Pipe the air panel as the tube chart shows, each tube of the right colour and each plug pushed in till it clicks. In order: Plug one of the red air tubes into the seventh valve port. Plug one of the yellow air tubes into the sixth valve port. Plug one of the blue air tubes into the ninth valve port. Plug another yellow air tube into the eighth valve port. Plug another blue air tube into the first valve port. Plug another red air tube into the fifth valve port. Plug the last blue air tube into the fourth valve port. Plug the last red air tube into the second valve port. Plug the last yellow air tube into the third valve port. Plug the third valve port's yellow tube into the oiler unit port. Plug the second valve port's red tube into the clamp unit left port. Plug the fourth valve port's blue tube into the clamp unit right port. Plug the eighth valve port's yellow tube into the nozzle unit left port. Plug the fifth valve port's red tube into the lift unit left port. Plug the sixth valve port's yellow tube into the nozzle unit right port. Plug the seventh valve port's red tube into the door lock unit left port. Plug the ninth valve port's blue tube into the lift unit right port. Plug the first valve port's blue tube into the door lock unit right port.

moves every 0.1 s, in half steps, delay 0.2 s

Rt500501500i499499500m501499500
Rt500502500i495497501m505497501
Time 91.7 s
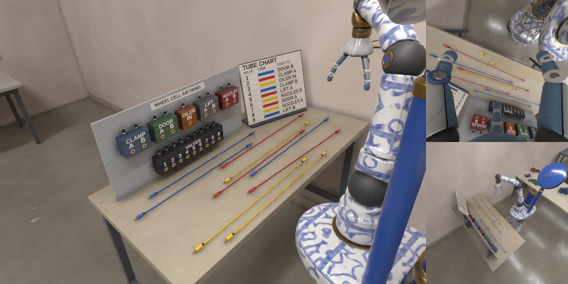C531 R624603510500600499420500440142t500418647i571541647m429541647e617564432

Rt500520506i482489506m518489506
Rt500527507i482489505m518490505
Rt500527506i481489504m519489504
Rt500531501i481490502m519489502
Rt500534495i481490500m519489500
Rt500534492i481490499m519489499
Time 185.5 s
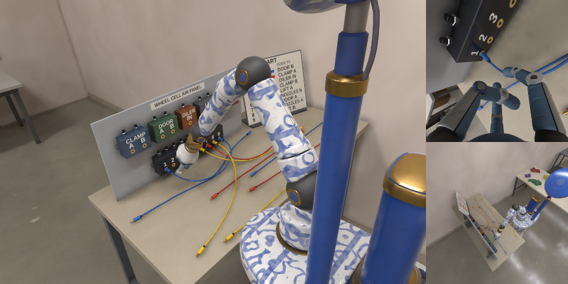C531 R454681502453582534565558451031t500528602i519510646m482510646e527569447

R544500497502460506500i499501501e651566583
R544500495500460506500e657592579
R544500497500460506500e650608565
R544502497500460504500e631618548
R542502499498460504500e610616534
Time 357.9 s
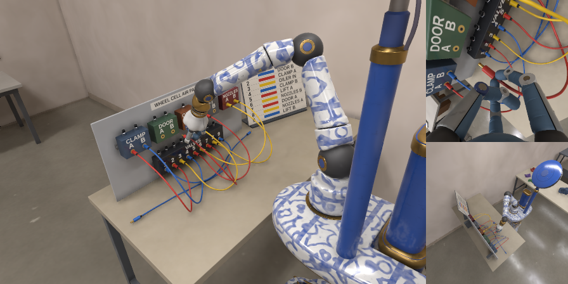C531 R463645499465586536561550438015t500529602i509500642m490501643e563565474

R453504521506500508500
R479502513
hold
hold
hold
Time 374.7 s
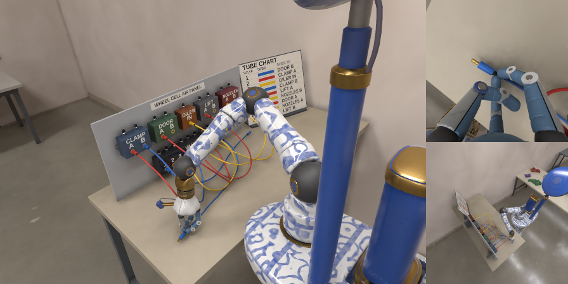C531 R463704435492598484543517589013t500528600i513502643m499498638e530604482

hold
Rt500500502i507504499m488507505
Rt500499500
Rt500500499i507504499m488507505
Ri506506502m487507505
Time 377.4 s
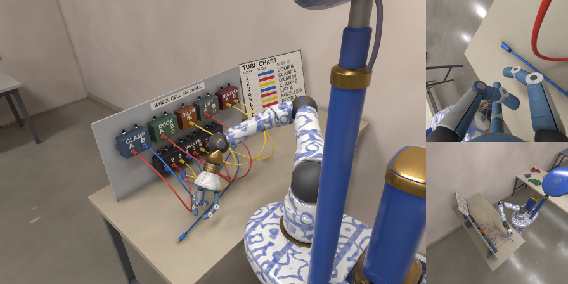C531 R473689439463574444541567562031t500528602i518510646m482510647e575626491

R464534504
R480518499
hold
R500498500500502500500
hold
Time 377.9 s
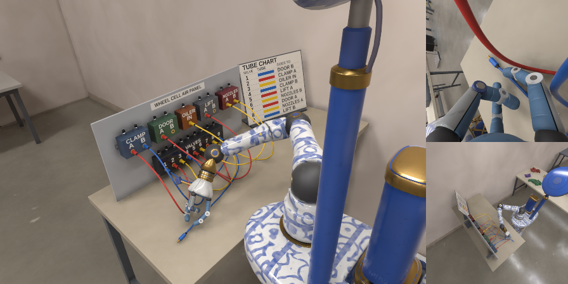C531 R466697441460569440539572557031t500528602i518510646m482510647e570636492

hold
R500500500
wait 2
R491514488
R483526477
R480528473
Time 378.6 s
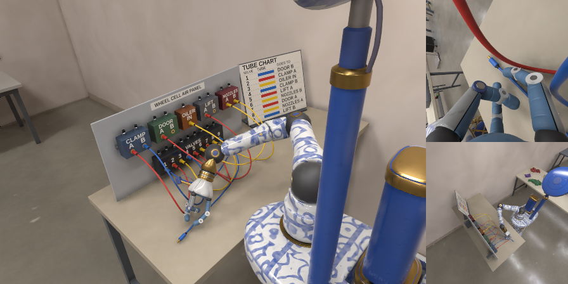C531 R465698440459569440539572557031t500528602i518510646m482510647e569636492

R485524477
R487520483
R489516487
R496510492i500501501
R500506494502500500500i501504502m499505501
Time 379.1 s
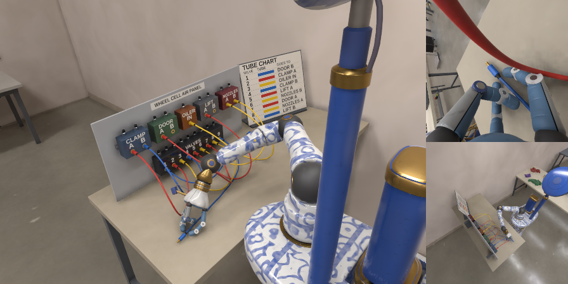C531 R461704434459569440540572557028t500528602i517508645m483508646e563638493

Ri502508503m498509502
Ri503511504m496512503
R498506500500500500500i504514504m494514503
Ri489501500m508502501
R500508500i483495492m515495494
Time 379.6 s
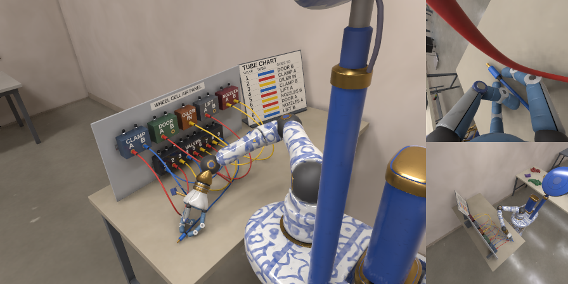C531 R461704434459569441539572557028t500528602i517509646m483509646e562638493

hold
Ri494498496m506499497
Ri492500497m505503500
Ri491499496
Rm504504500
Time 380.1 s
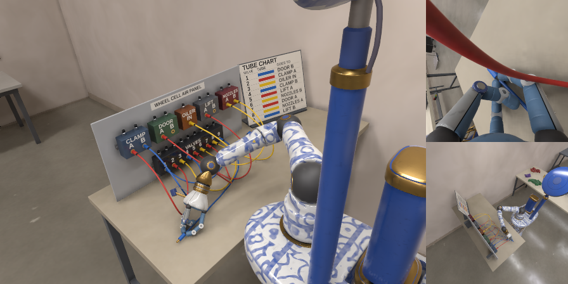C531 R461705434459570441539572557017t500528603i509505644m490505644e562638493

Rt500500498i491498495m503504500
Rt500500497i490497495m502504500
Rt500500498m502504501
Rm501505501
Ri491497495
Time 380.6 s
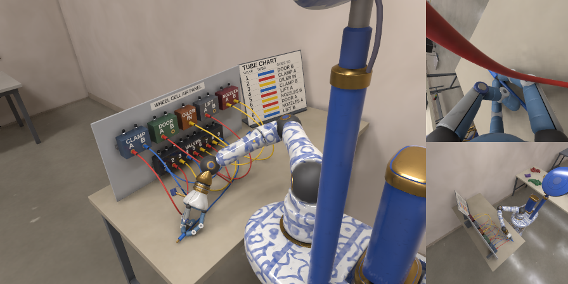C531 R461704434459570441539572557017t500528600i508505644m489505645e562638493

Rt500500501i492496495m501505501
Rt500500502i492496496m500505501
hold
Ri493497497m499506502
Rt500500501i485494490m513496495
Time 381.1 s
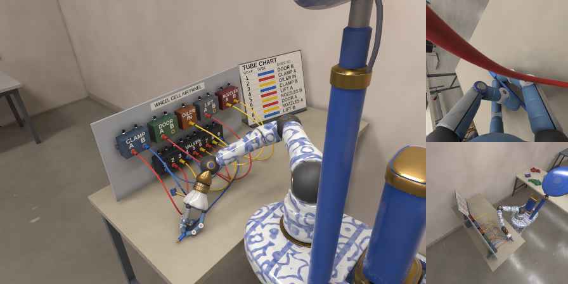C531 R461704434459570441539572557017t500528602i507504643m488505645e562638493

Rt500500498i484493489m517494490
Ri485494490
Ri486497491m516497491
Ri487499492
hold
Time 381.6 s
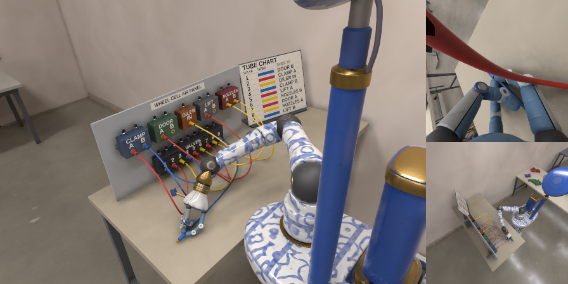C531 R461705434459570441539572557014t500528600i506500642m488502644e562638493

Rt500500501
Rt500500502
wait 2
R518480495
R538460494
R558444499500504500500e568468492
R571440508500508500500
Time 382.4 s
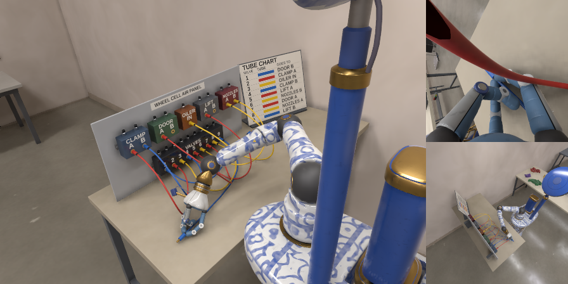C531 R462703433459570441539572557014t500528602i506500642m489502644e563637493

R578452529498518498500
R579468553498528498500
R578482567498532500500
R574490572500534498500
R572490572500536496500
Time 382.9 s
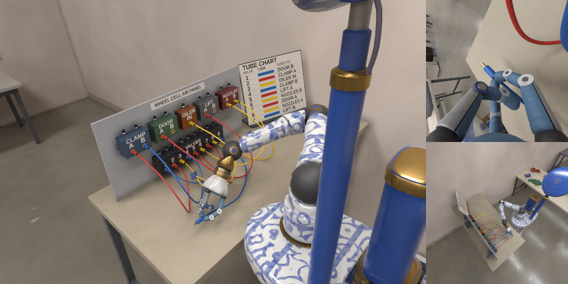C531 R480690440451570447547572551014t500528602i506500642m489502644e589627487

R572490568500536496500
R572490566500536496500
R570490560502536494500
R565492554502536492500
R565492552501536490500
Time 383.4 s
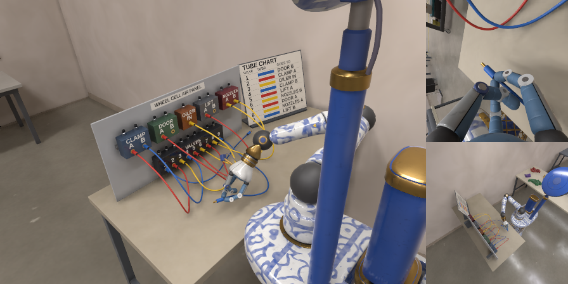C531 R501687461437571469564571530014t500528602i506500642m489502644e620621464

R565490552501536490500
R563490550501534490500
R563490550501534490500
R561488550501536490500
R555482551501536490500
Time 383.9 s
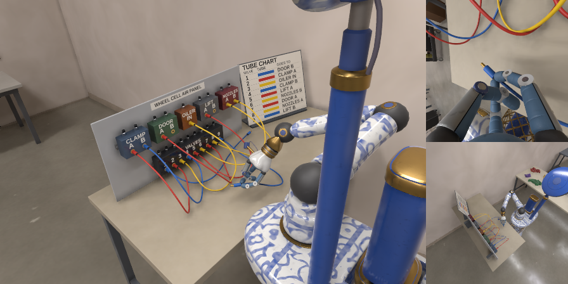C531 R519684476436577491576564508014t500528602i506500641m489502644e630610447

R549476555500536492500
R542468560500536492500
R532460562502536492500
R520450567502536494500
R508440570502536496500
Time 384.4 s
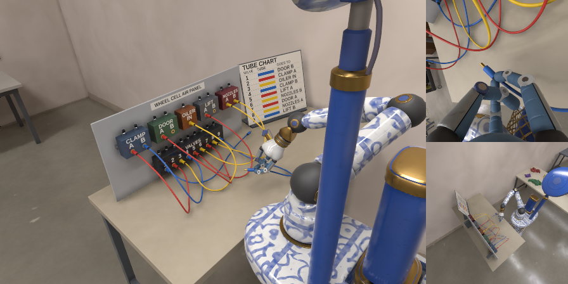C531 R532679490442581509579559484014t500528602i506500641m489502644e630600438

R498432570500536498500
R488428569500534498500
R482424569502532500500
R478426569502530500500
R470430572502528500500e437450524
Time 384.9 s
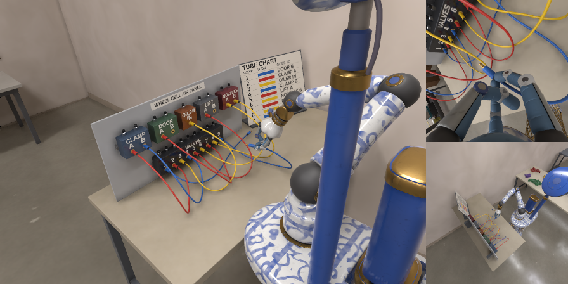C531 R534661511453583528571555456014t500528602i506500641m489502644e617582438

R464442576502524500500e434458534
R457456581502520500500
R449472585502514502500
R443488586502508502500
R441502584502504500500
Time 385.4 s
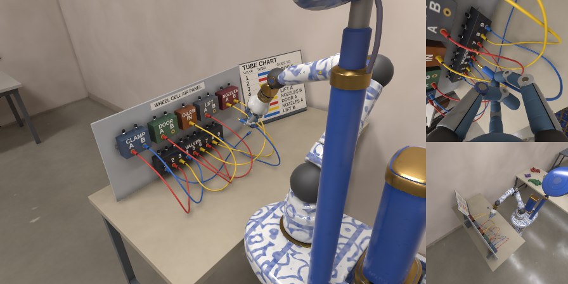C531 R526646530460583538560555442014t500528602i506500641m489502644e603574446

R441510580
R444512573
R457512559
R470510540
R487506519
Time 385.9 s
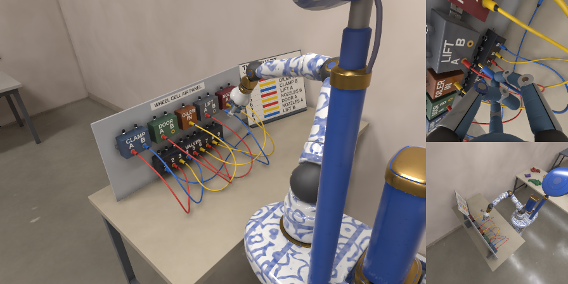C531 R509646553461583539558555440014t500528602i506500641m489502644e586582469

R496502506
hold
hold
hold
R493514510496506496500
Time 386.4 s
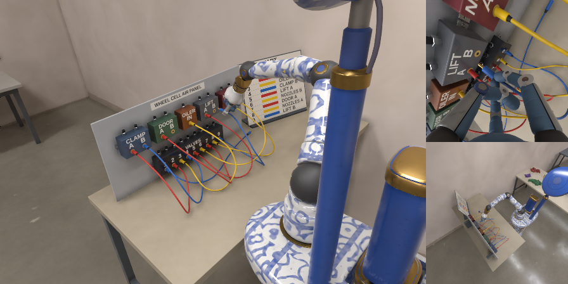C531 R506647557461583540558556441014t500528602i506500641m489502644e584584471

R483526521494508494500
R477524525494506494500
R481514521496506496500
R489504511
hold
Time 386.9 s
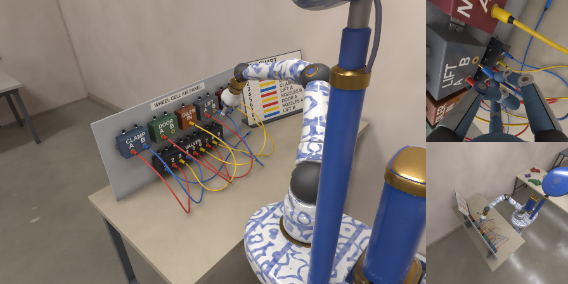C531 R503652561466586538557551436014t500528602i506500641m489502644e578587475

hold
hold
R500500502
hold
hold
hold
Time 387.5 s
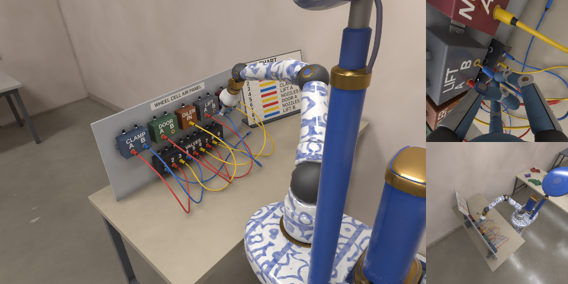C531 R502652562467586538556551435014t500528602i506500641m489502644e576588476

R498498500498496496500
R496498504494492494500
R494500506
R492500508
R492498506
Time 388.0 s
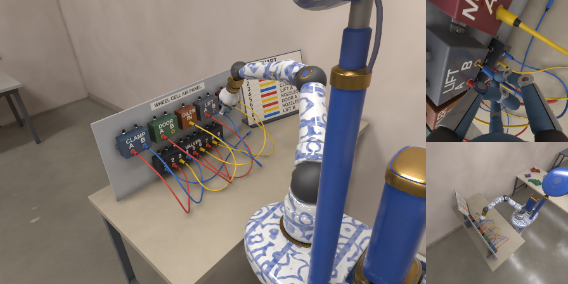C531 R501652563468588535560548436014t500528602i506500641m489502644e574589478

R492498506
R491496511
R485494515
R479494519
R479494521
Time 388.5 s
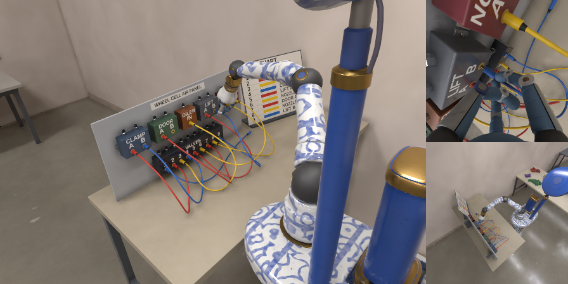C531 R499651565468588535560547435015t500528602i506502642m489505644e570592480

R477496521
R477500519i486490490m515490490
R483504517i486490491m515490491
R489504511
R496504502
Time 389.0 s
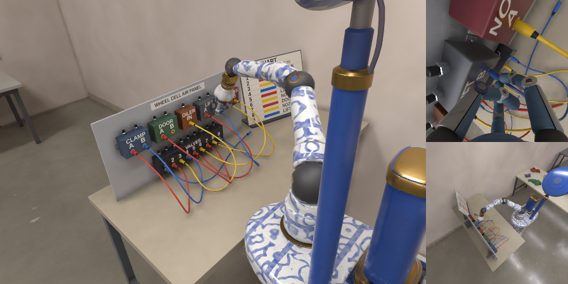C531 R497650568469589534560546435022t500528602i506510643m489512645e566594482

R504504494
R511508487t500500498i486490490
R513510483
R511506487
hold
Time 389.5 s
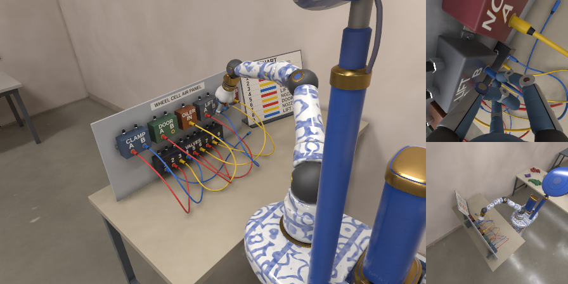C531 R498651566468588535560547436015t500528601i506502642m489503644e569592481

hold
hold
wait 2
Rt500500502i508505500m493504499
hold
R504498498t500500499i507504499m493505499
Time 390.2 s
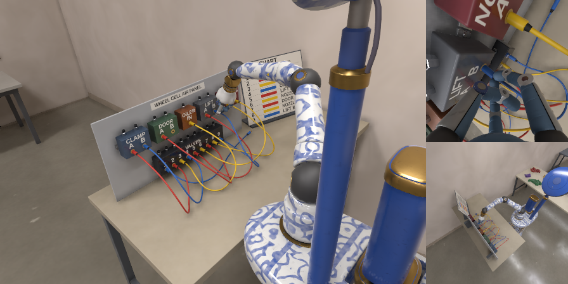C531 R499652565468588535560548436015t500528601i507499641m489500643e571591480

Ri511507503m491507501
Ri508507505m495506503
Ri504506505m499505504
Rt500500501i500504503
Rm502501502
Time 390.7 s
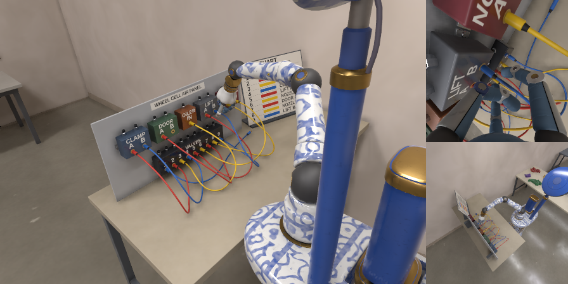C531 R499652565468588535560547436032t500528600i520508645m479509645e571591480

Rt500500502i499501501
Rt500500502
Rm501500500
hold
R502496498
R508482492
R517466483
R526452472
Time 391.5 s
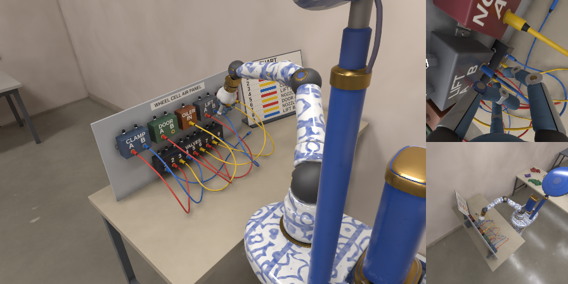C531 R500651565468588535560547436031t500528602i518510647m482510646e572590479

R534444464
R536446460
R538456462
R530470468
R521480479
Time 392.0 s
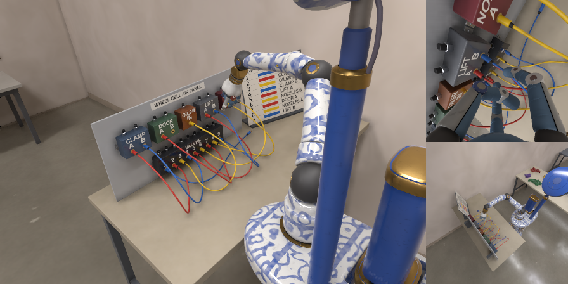C531 R508638556468588536560548436031t500528602i518510647m482510646e580580469

R509490489
hold
R502500500
hold
hold
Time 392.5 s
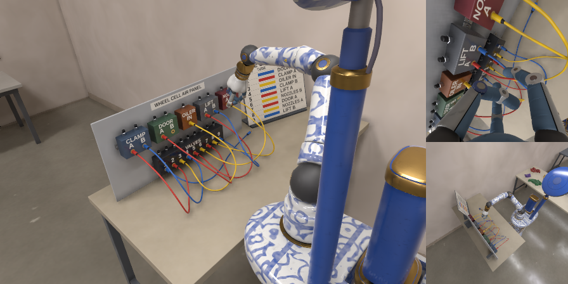C531 R511634552467588535560548436031t500528602i518510647m482510646e583578466

B500497500
B500491500
B500484500
B500478500
B500472500
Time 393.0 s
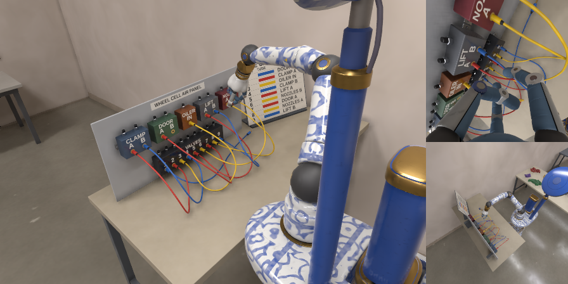C531 R513634554468588535560548436031t500528602i518510647m482510646e585578469

B500466500
B500461500
B499457500
B499453500
B500450500
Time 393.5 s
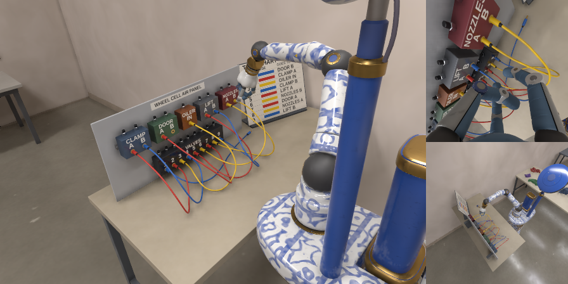C531 R526634566468588535560548435031t500528602i518510647m482510646e599578482

B500448500
B500446500
B500446500
B499446500
B499447500
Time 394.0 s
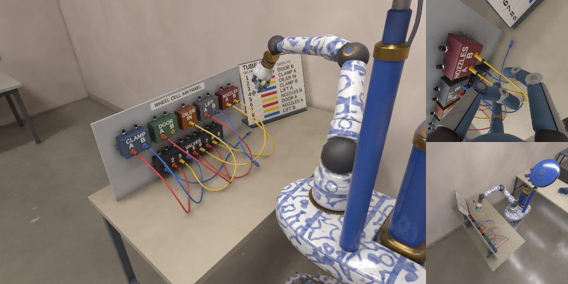C531 R546634586467588535560548436031t500528602i518510647m482510646e619578501

B500449500
B500453500
B500456500
B500461500
B500466500
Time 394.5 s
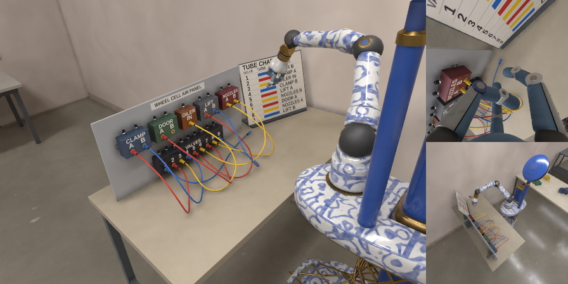C531 R566634604467588535560548435031t500528602i518510647m482510646e639578520

B499471500
B499477500
B500484500
B500490500
hold
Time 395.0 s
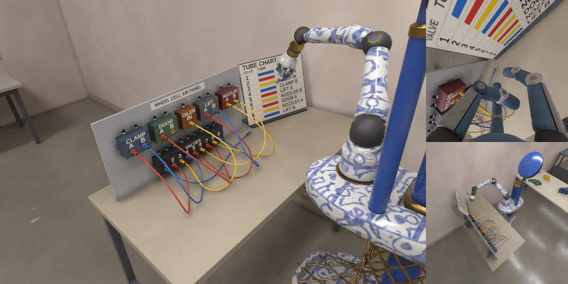C531 R578634615467588535560548435031t500528602i518510647m482510646e649578530

hold
hold
hold
hold
hold
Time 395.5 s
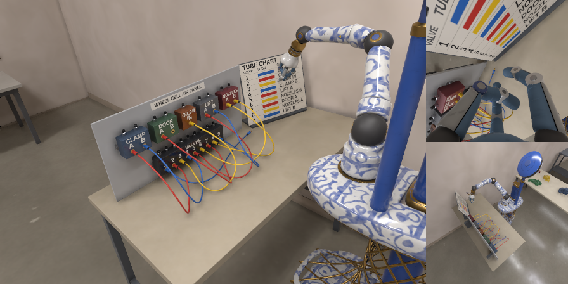C531 R579634616467588535560548436031t500528602i518510647m482510646e650578530

hold
hold
R490504495496508498500
R477508487490518499500
R465510482486526497500
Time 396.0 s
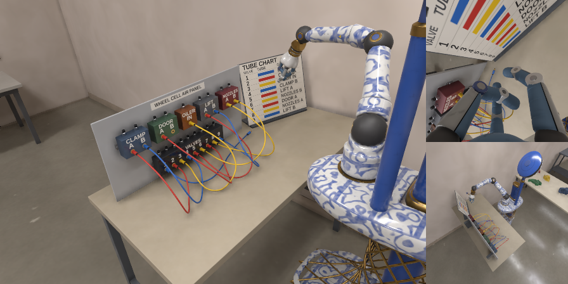C531 R579634616468588535559547435031t500528602i518510647m482510646e650578530

R461510480484532495500
R459512478482534495500
R459514478482534495500
R459514480482534495500
R459514480482534495500
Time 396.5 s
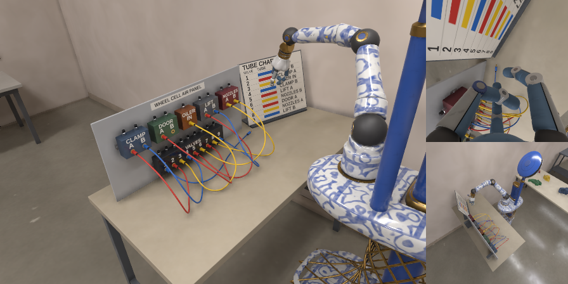C531 R568638611481594528538533414031t500528602i518510647m482510646e635576532

R459514478482532495500
R459514478482532495500
R461514480482534495500
R461514480482534495500
R461516482484534497500
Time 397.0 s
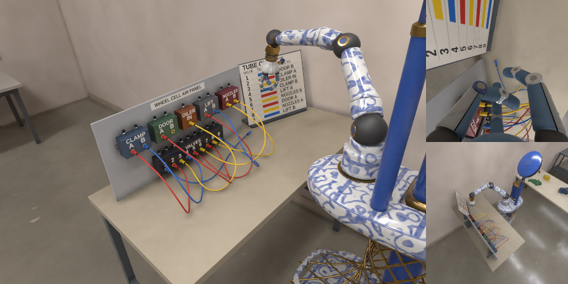C531 R557642605492598515509516402031t500528602i518510647m482510646e620581537

R463520484484534497500
R467526486484534499500
R469528488486536499500
R475532489488536501500
R477536491488536501500
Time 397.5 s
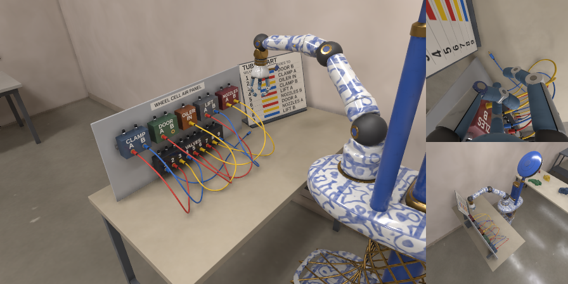C531 R548648600497600502477502403031t500528602i518510647m482510646e608588540

R482540495488536503500
R482542499492536502500
R486546501494538502500
R490550503494538504500e507522516
R492552504494538506500e515526519
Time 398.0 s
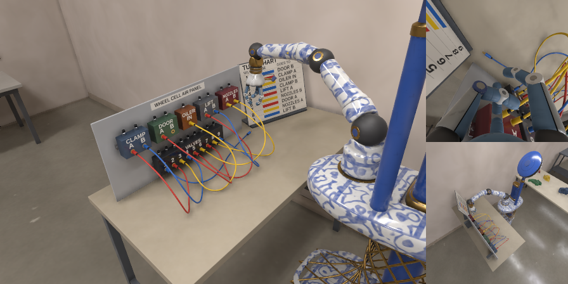C531 R543659598495600495445493417031t500528602i518510647m482510646e603595543

R492552504494538506500e513522515
R490550503496538504500e509518512
R492552502496538504500e507514510
R492552504496536504500e509518510
R490554505496536504500e511526513
